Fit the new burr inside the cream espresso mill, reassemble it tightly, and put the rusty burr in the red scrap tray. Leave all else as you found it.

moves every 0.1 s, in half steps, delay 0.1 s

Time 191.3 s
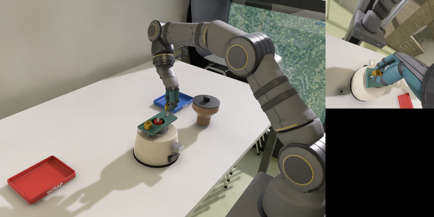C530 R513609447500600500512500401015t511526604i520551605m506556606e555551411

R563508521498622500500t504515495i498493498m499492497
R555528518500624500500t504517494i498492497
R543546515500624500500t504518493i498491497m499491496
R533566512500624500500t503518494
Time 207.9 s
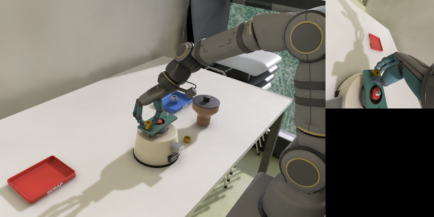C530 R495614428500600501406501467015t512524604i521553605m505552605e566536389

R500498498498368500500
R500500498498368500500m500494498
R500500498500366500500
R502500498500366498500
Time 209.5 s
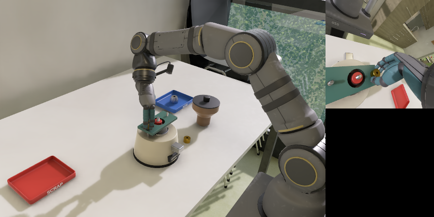C530 R495614427500600500487500401025t513520604i521558606m505557605e554547403

R500498502500630500500i499502500
R502498502500630502500
R502500502500630500500t499500500
R502500500500628500500i500499500
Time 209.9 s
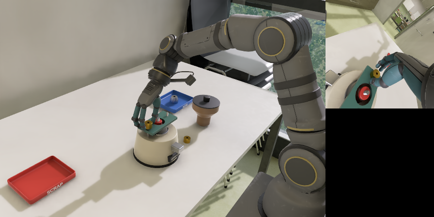C530 R495614428500600500419500441031t513518604i520561606m505561605e565537391

R500500500500626500500
R502500502500622500500
R502500502502608500500
R500500502502588500500
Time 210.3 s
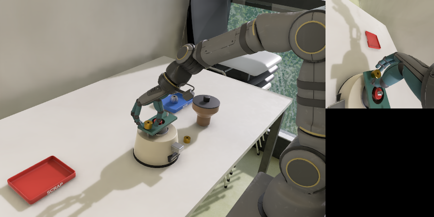C530 R496614427501600500401501514030t512517604i520561606m505561605e574532380

R498498502502574502500
R496498500500568502500
R498498502500568502500
R498500502500570500500
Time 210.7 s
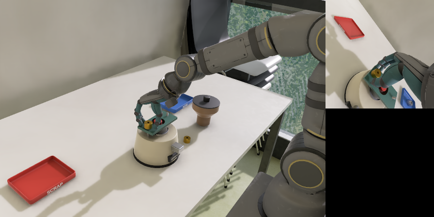C530 R495614427501600500418501557030t512517604i520561606m505561605e577532377

R500500504500574500500
R500498504502580500500
R500498504502598500500
R498498504502616500500
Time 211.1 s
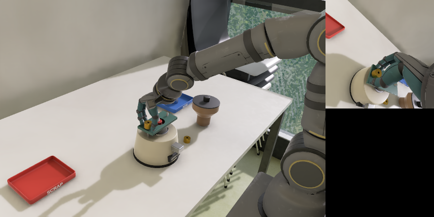C530 R495614427501600499451501587030t512517604i520561606m505561605e573532377

R498498504502628500500
R500498502502630500500
R500500502502632500500
R502500502502632500500
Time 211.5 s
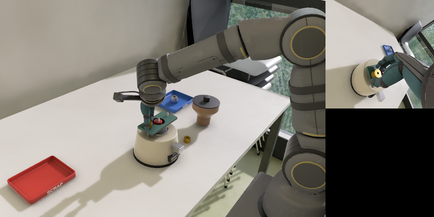C530 R495614428500600499516501599030t512517604i520561606m505561605e562535381

R502502500500630498500
R502500500500630498500
R502500500500630498500
R500500502500620500500t500504500i500494500m500496500
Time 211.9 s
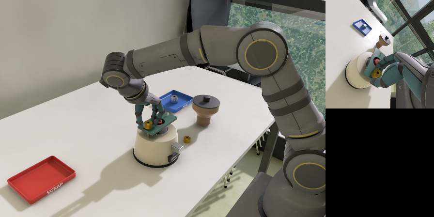C530 R495614427500600500588500548030t512517604i520561606m505561605e543547389

R502500502500588500500t500505500i500493500m500495500
R500498502500554500500m500495500
R502498500500526500500t500504500i500495500m500495500
Rt500504500i500499499m500495500
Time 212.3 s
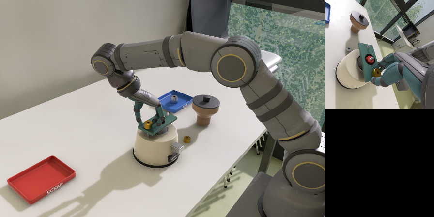C530 R495614428500600500600500499021t513522604i520556606m505556605e538553393

Rt500504500m500495500
Rt500502500m501500500
Rt500505499i499493499m500498499
R500500502500486500500t501511497i499490498m500495497
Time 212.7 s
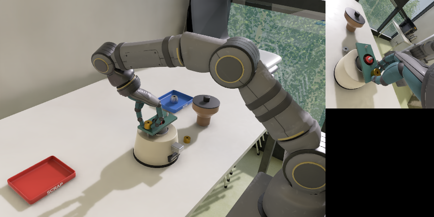C530 R495614427500600500600500496018t513524605i520555605m505554606e538553393

R500500502500446500500t501513496i498489498m500493497
R500500502500404500500t501513496m500493497
R500498502500378500500t502514495i498489497m500492497
R500498502500370500500t502516495i498488497
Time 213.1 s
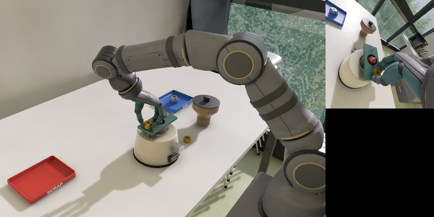C530 R495614428500600500591500541015t512525604i520554606m505553605e543547388

R498498502500368500500t502518494i498487496m500491496
R498498500500368500500t503518494i498488496
R498498500500370500500
R498498500500370500500
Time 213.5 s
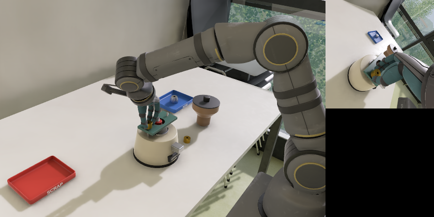C530 R495614428500600500533500594015t511525604i520553606m506553605e558537382

R498500500500370500500
R498500500500374500500
R498500498498388500500
R498500498498402500500
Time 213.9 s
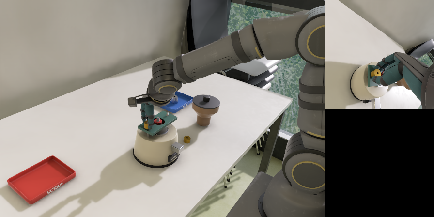C530 R495614428501600500458501591015t511525604i520553606m506553605e573532377

R498500498498414500500
R498500498500422502500
R498500500500428502500
R500500500500432500500t506518494m499490496
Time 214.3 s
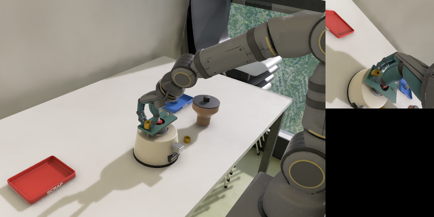C530 R495614428500600500420500559015t511525604i520553606m506553605e577532377

R500500500498430500500
R498500500498420500500
R498498500498410502500
R498498498498398502500
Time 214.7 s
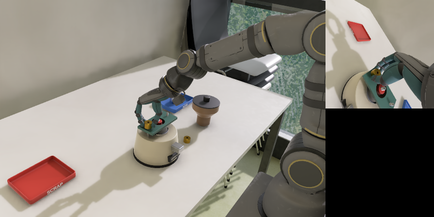C530 R495614428501600500401501517015t514525604i520553606m505552605e574532380

R498498498500384502500
R498498498500374500500
R498498498500370500500
R498498498500368500500t502519493m500493497
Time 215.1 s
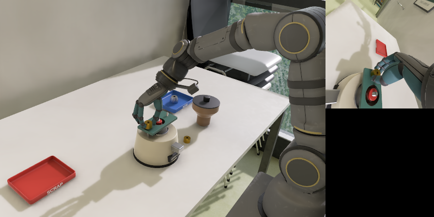C530 R495614428500600501416501446015t514524604i520553606m505552605e564537391

R500498498498368500500
R500498498498368500500
R500498500500370500500
R500498500500370500500t500519493
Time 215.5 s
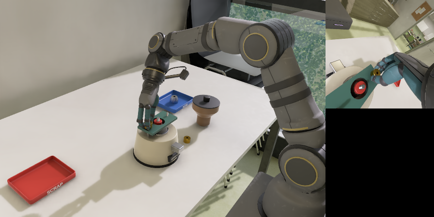C530 R495614428500600500481500402015t515524604i520553606m505551605e552547402

R500498500500368500500
R500498500500384500500
R500498500500412500500
R500498500502450500500t500509498i499494499m500497499
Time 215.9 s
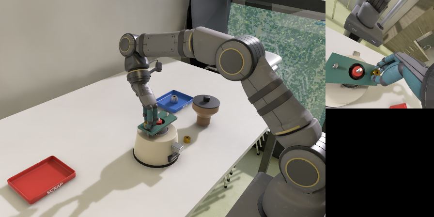C530 R495614428499600499549500413015t515525604i520553606m505551605e543556405

R500498500502484498500t500499500i500499500m500499500
R500498500502526498500i500501500m500501500
R500500502502574500500t500498500i500501500m500502500
R500500502502610500500t500499500i500502500m500503500
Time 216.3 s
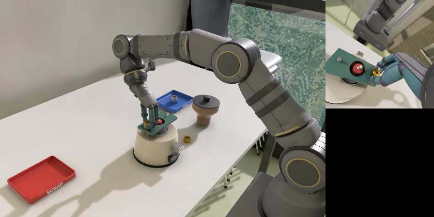C530 R495614427500600500548500413018t515522604i521555606m504552605e542556405

R502498502500626500500t500498500i500503500m500503500
R502498500500630500500t499494500i499507499m500506500
R502498500500630502500i499505499m500506500
R500498502500630502500t499497500m501505500
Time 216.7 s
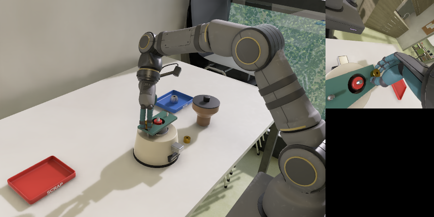C530 R495614427500600501475501403026t514519605i520559606m505557605e552548403

R500498502500630500500t499500500
R502498502500630500500
R502500500500630500500
R502500500500628500500
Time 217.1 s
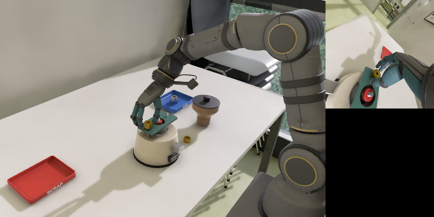C530 R495614428501600500408501460030t513518605i520561605m505561605e567535389

R502500500500624500500
R502500502500614500500
R500498502502596502500
R498498502502580502500
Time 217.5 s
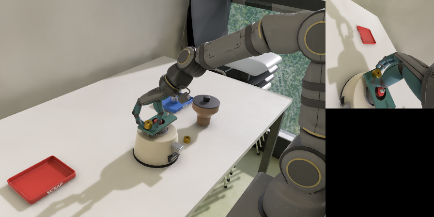C530 R496614427501600499403502523030t513518605i520561605m505561605e574532380

R496498502502570502500
R498498502500568500500
R498500502500570500500
R500500502500572500500
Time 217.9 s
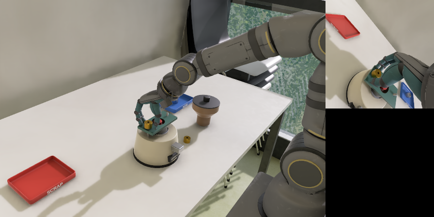C530 R495614427501600499425501566030t513518605i520561605m505561605e576532376

R500498504502574500500
R500498504502590500500
R498498506502610502500
R498498504502624502500
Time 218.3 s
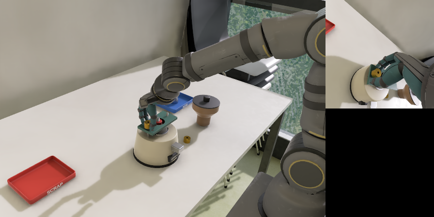C530 R495614427501600499469501595030t513518605i520561605m505561605e571533378

R498498504502630500500
R500498502502632500500
R502500500500632500500
R502500500500630500500
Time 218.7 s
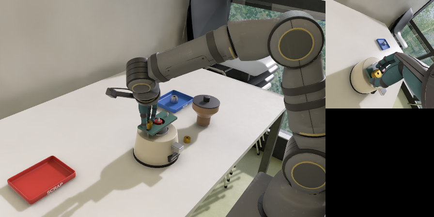C530 R495614428499600500547501588030t513518605i520561605m505561605e556538384

R502500500500630498500
R502500500500630498500
R502500500500628498500t500502500i500498500m500499500
R502500502500602500500t500506500i500495500m500495500
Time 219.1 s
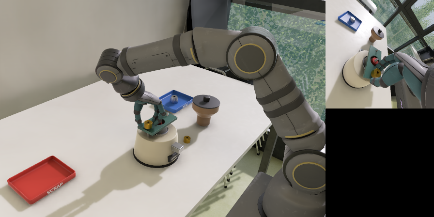C530 R495614427499600500596501527030t513518605i520561605m505561605e542549390

R500500502500568500500
R500498502500534500500t500505500i500495500m500495500
Rt500504500i500495500m500495500
R502498502500504500500t500504500i500499500m500499500
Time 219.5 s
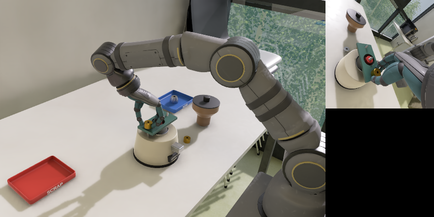C530 R495614428500600500600500497019t513524605i520556606m506556606e539553393

Rt499502500
R500500500t500506499i499496499m500496499
R500500500500496500500t501513496i499492498m500493497
R500500500500464500500t502519493i499489497m499490496
R500500500498420500500
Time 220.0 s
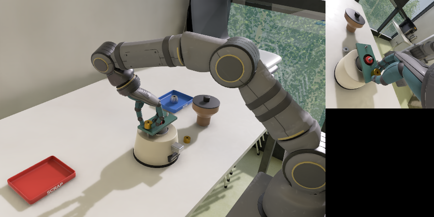C530 R495614428500600500600500498016t513525605i520554605m506555605e539552393

R502498500500386500500t501518493i498489497m499490496
R502498500500372500500
R502498500500368500500
R500498502500368500500
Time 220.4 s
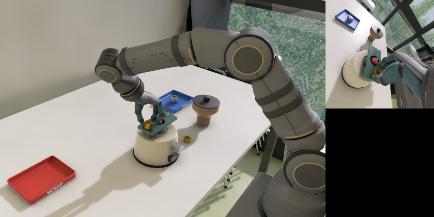C530 R495614428500600500580500560015t514526604i520553606m505554605e549542386

R500498502500370500500
R500498502500370500500
R500498500500370500500
R500498500500370500500
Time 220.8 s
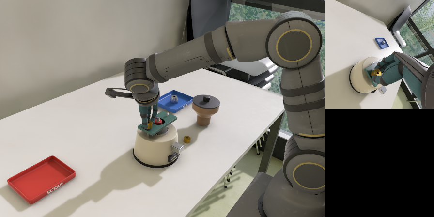C530 R495614428500600500522500598015t513525604i519553605m505553605e561536381

R500498500500382500500
R500500500498398500500
R500500500498410502500
R500500500498418502500
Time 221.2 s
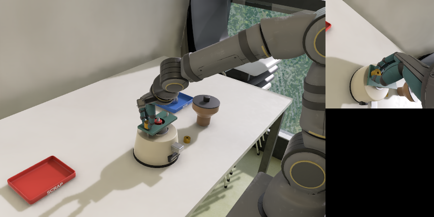C530 R495614427501600499445501583015t514526604i520553606m505554605e575532376

R500498502500426502500
R498498502500432500500
R498498502500432500500t500518494
R498500502500424500500
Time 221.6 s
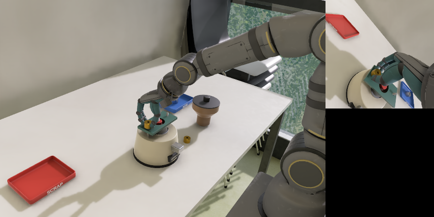C530 R496614427501600500416501555015t514526604i520553606m505554605e577532377

R498498502500414502500
R498498502500402502500
R498498502500388502500
R498498500500378502500
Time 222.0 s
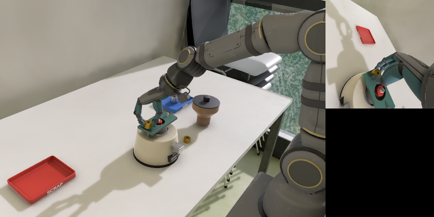C530 R496614427501600500400501508015t513525604i519553606m505553605e573533381

R498498502500372502500
R498500502500368502500
R498500500500368500500
R498500500500368500500t500519493i499492497m500492497
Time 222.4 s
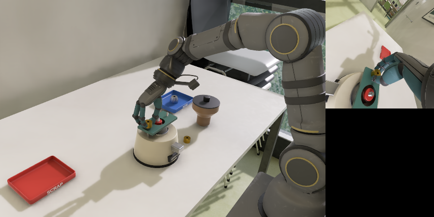C530 R495614428500600501422500437015t513525604i519552605m505553605e562538393

R498500500500368498500
R498500500500368498500
R498500500500368498500
R498500500500376500500
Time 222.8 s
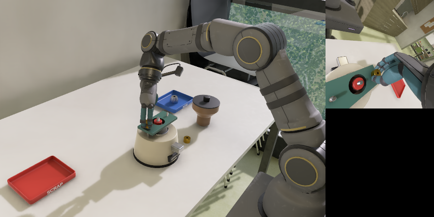C530 R495614428500600500492500400015t513525604i520552605m505553605e551548403

R498500500500400500500
R498500500500432498500
R498496498502462498500
R498494498
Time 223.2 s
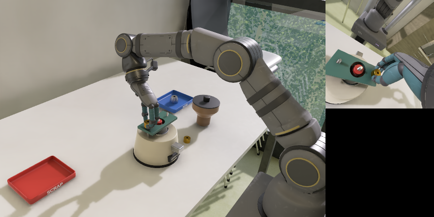C530 R495614428500600499555500417015t513525604i520553605m505554605e542557405

R498488498
R500486500
R500484500
R500486500
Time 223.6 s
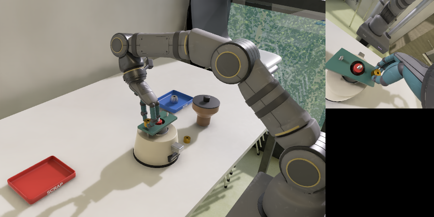C530 R495612428500600500559500419015t513525604i520553605m505554605e542556404

R500490500
hold
hold
R500498502
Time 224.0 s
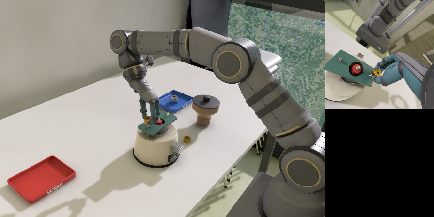C530 R495610427500600500559500419015t512525604i520553605m505554605e542556404

hold
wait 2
R504488494500516500500
R511478489500536500500
R520474475500568500500
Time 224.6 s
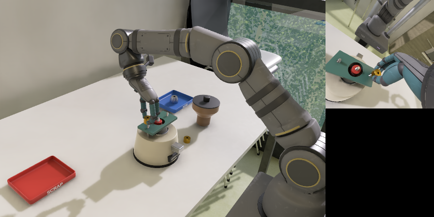C530 R495610427500600500555500416015t512525604i520553605m505554605e542556404

R529480464500594500500
R535488454500612500500
R536492450498618502500
R527496454498620502500
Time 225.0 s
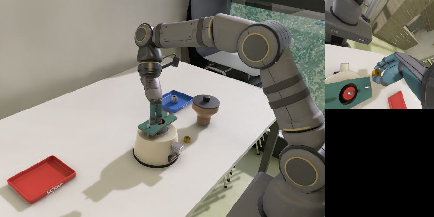C530 R501606419500600501492501400015t512526604i520553605m505554605e558541396

R517498461498622500500t503518494i499491497m500490496
R502500472500622500500
R485500483500622500500
R466500494500620500500
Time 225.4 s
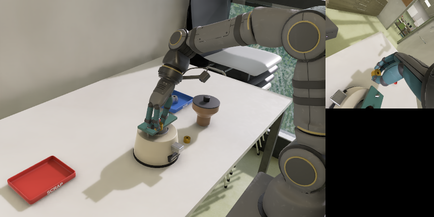C530 R502606414500600501432501426015t513525604i521552605m505554605e569534386

R454500505500620500500
R443500512500616500500
R437504515500610500500
R441512516502598502500
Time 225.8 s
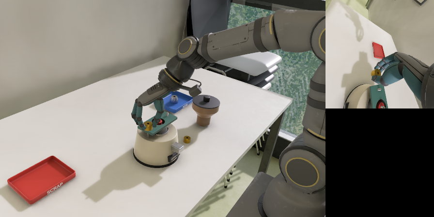C530 R493607415502600500400502499015t513525604i521552605m505554605e578532376

R449524512502582502500
R459532511502572502500
R465542510502566502500
R471562506502564502500
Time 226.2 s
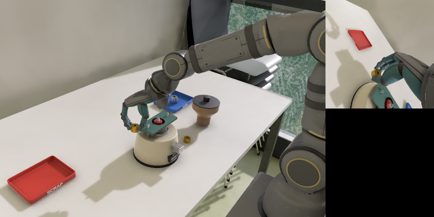C530 R486612417501600500411501545015t513525604i521552605m505554605e574532377

R480582505500562502500
R488600503500560502500e425518509
R494612504502558500500
R498608502502548500500
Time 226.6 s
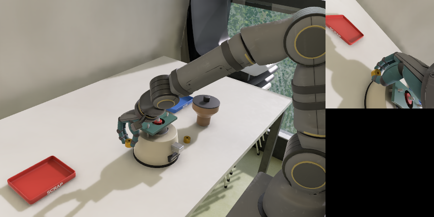C530 R483626417500600499430501571015t513525604i521552605m505554605e566534380

R500592504502536500500
R502568504
R502544502500510500500i498491497m500491496
R500526502t501509498i499496499m500496499
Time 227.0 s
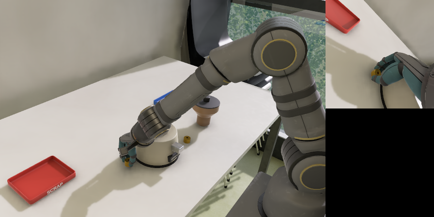C530 R483642417501600500445500584015t513525604i521552605m505554605e552539379

Rt500499500i500501500m499500500
Rm500501500
Rt500499500i500502500m500502500
Rt500499500i500502500m500503500
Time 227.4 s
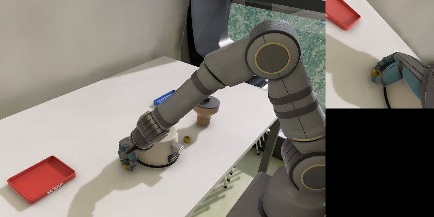C530 R483644417501600500446501584018t513523604i521554605m505555606e550540379

Rt500497500i500504500m500504500
Rt500494500i500507500m500506500
Rt500495500m500504500
hold
